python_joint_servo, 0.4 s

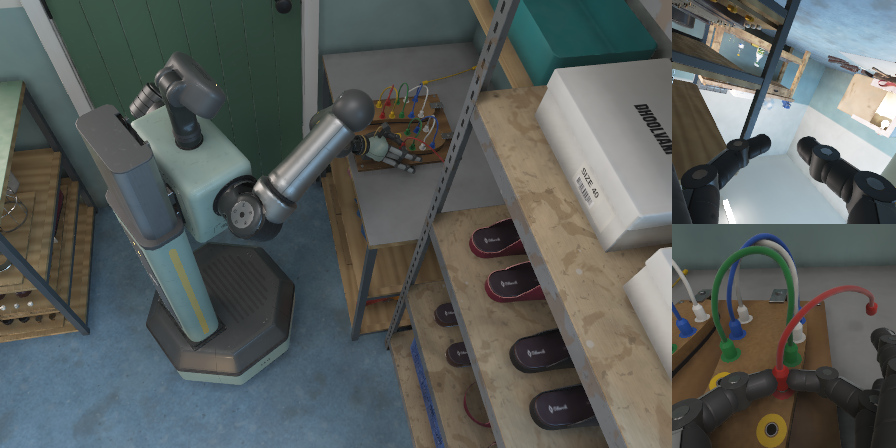R joints 127 5 -143 119 -78 -43 -43, 644 -207 827, 88 -33 -35, -35 -94 1, 6, tips 0 -14 130, 23 78 145, 0 9 131, -23 84 143. L joints 36 28 -136 67 -69 41 -126, -82 306 407, -99 -9 -7, 11 -95 -30, 21, tips 0 20 145, 23 -101 130, 0 -19 147, -23 -102 129. Torso joints 480. Base. Camera -275 -877 2089, 38 39 -84, 76 -65 4
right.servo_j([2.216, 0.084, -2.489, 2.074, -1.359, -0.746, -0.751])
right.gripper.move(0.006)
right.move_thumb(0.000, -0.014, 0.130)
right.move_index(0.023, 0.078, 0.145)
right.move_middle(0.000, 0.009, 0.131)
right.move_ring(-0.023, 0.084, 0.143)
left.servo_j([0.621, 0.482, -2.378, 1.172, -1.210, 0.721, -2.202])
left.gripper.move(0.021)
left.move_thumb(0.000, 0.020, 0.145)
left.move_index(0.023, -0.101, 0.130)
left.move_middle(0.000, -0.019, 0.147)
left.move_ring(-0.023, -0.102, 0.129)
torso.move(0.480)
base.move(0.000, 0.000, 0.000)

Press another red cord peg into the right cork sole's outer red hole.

right.servo_j([2.215, 0.086, -2.491, 2.075, -1.355, -0.746, -0.755])
right.gripper.move(0.000)
right.move_thumb(0.000, 0.010, 0.109)
right.move_index(0.023, 0.077, 0.145)
right.move_middle(0.000, -0.025, 0.094)
right.move_ring(-0.023, 0.089, 0.140)
left.servo_j([0.622, 0.483, -2.378, 1.174, -1.211, 0.721, -2.202])
left.move_index(0.023, -0.103, 0.129)
left.move_middle(0.000, -0.018, 0.147)
